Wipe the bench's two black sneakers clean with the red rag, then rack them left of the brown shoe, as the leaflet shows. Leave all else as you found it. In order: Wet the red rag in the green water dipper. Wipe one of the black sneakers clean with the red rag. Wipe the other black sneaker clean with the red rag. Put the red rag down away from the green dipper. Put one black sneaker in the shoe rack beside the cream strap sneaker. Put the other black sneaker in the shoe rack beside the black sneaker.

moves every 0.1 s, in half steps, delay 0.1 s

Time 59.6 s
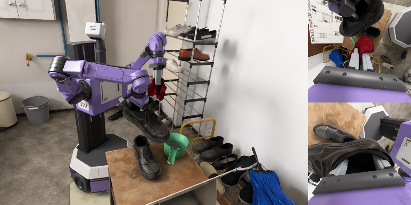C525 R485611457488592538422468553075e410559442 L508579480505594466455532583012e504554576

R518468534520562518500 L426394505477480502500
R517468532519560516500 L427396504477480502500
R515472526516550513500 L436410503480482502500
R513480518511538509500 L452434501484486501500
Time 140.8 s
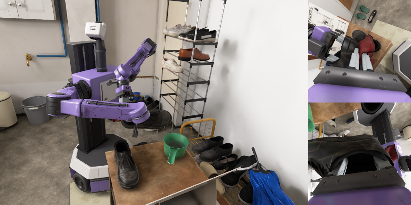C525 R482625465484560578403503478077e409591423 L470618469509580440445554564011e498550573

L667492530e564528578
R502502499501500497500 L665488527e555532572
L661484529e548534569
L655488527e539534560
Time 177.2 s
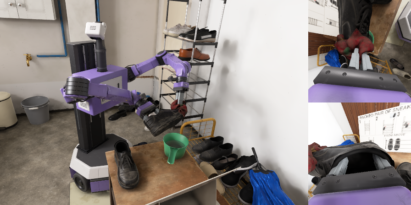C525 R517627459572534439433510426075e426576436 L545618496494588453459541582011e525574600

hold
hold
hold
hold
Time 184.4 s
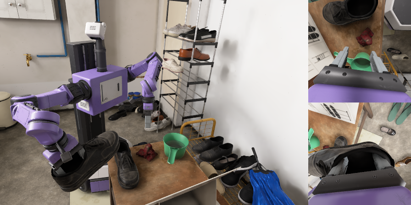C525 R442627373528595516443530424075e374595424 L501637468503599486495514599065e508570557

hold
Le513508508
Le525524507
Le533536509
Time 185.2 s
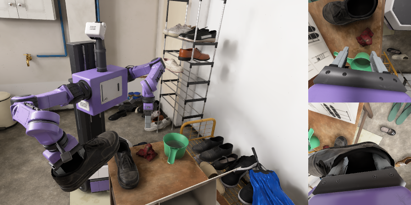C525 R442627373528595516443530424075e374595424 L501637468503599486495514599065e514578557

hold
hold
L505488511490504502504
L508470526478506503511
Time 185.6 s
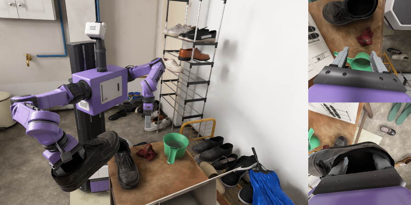C525 R442627373528595516443530424075e374595424 L501637468503599486495514599065e514578557

L514444549459510504500
L517426566447514505507
L521414576440516508500
R504498499 L520408578438518509507
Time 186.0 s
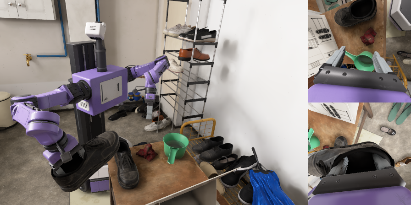C525 R442627373528595516443530424075e374595424 L503627477499593462501538593083e522577574

R507500503 L519408577438516509500
R518502512503498498500 L517412573440516508500
R545508537507492495500 L513430554446514506500
R574514565509484496500 L508448529455514505500
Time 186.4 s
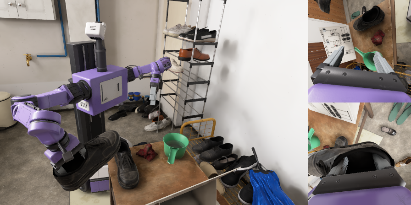C525 R443627374528595516443530423075e374595424 L506610490491572431507569572090e529585605

R599520587514478495500e517500496 L504470502466510504500
R608522596514476495500 L501484487473508504500
R612520598515476494500 L497492482478506503500
R610518599514476493500 L496494481478506503500
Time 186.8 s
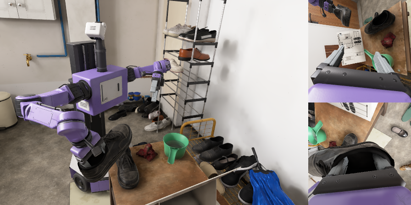C525 R460631389528593526454536419075e378594423 L506605491485556419509583555090e529592616

R609518597514476493500 L497500475482506503500
R605520595513478494500 L496508466485504503500
R602518590513478494500 L491518452
R595518585513480494500 L490526446e510504459
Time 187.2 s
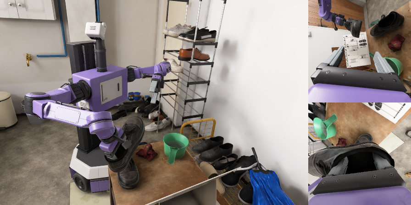C525 R478634406526590536467543416075e389591422 L505604486481547414510588546090e530596615

R579512569511482495500 L490528451498500501500
R561510553509488496500 L494522460
R536506531506492498500 L496514476
L499506488
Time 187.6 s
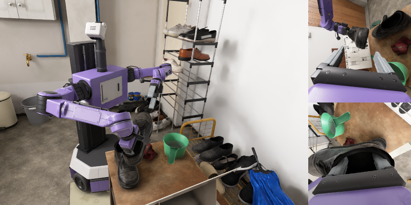C525 R491637418524587543476548416075e400589422 L503608478481546413509589545090e532597607

hold
hold
hold
hold
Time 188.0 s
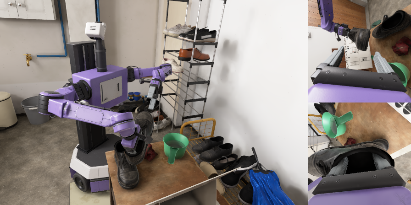C525 R492637420524587544477549416075e402589423 L503609477481546413509589545090e532597605

hold
hold
hold
hold
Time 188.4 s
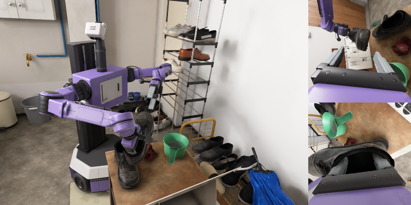C525 R492637420524587544477549416075e402589423 L503609477481546413509589545090e532597605

L499512488498500501500
L494522477496500501500
L486540459494500502500
L482548447494498502500
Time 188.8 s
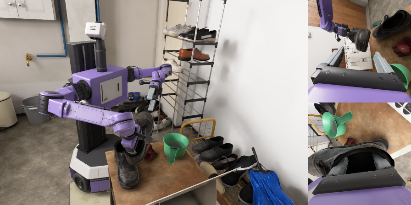C525 R492637420524587544477549416075e402589423 L502611475481544412509590543090e532598604

L479552439494498502500
L484548438494498502500
L486538441
L491532445
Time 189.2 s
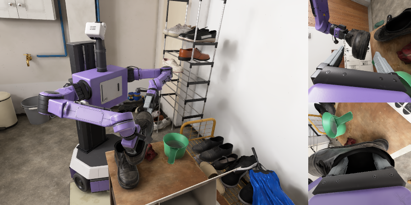C525 R492637419524587543477549416075e402589423 L498619465481541411508591540090e533600595

L491526448
L492526450
L494522456
L498518465
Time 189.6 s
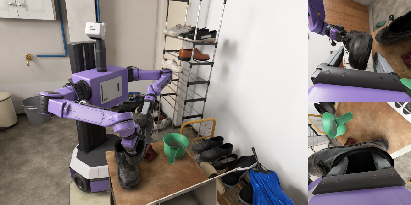C525 R492637419524587543477549416075e402589423 L496624456481540410508591540090e532602585

L501510480
hold
hold
L502502499500500500460
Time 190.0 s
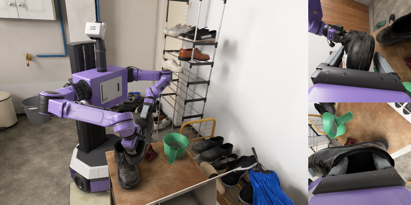C525 R492637419524587544477549416075e402589423 L496625452481540410508591540090e532603581

L502502499500500500460
L502502499500500500460
L503504501500500500460
L503502501500500500490
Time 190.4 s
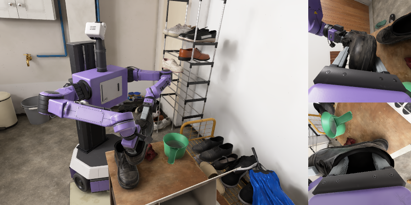C525 R492637419524587543477548415072e402589423 L496625452482540410508592540063e532603581

L503504501501500502490
L502504499501500502490
hold
hold
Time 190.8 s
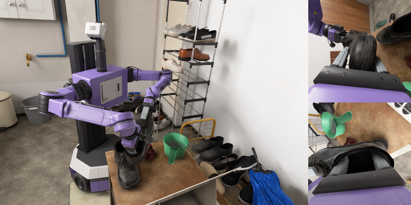C525 R492637419523587543477548415071e402589423 L496625452482540410508592539063e532603581

hold
hold
hold
hold
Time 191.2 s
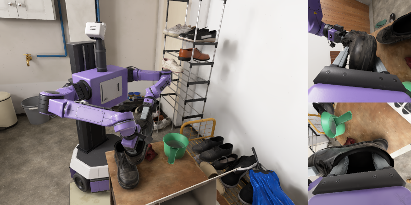C525 R492637419523587543477548415071e402589423 L496625452482540410508592539063e532603581

R503498498505500497490
R503498498505500497490
R502500499503500498464
L503496498
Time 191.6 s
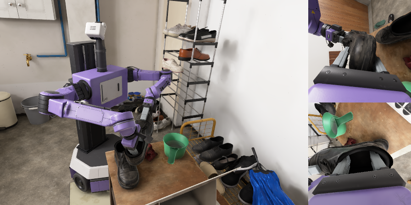C525 R492636419524587544477549416046e402589423 L496626452482542411508591541062e532603581

hold
hold
R500494493
R491470480
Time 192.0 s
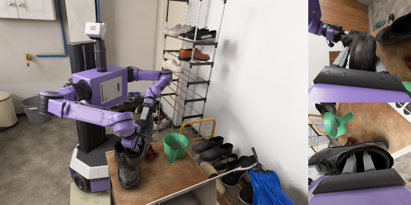C525 R492636420525586544477549416025e402589423 L496625452482541411508591541062e532603581

R484444467
R480428460
R481424459
R481426459501500502500
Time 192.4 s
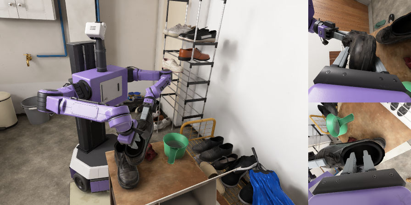C525 R489626414525586544477549416025e401587423 L496625452482541411508591541061e532603581

R485434464
R490460475
hold
hold
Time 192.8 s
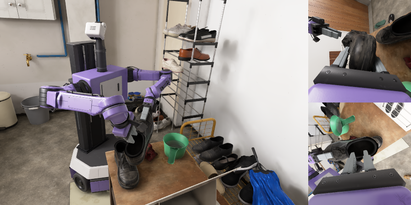C525 R486616409525586544477550416025e403583425 L496625452482541411508591541061e532603581

hold
B499500498
B493500490
B482500478
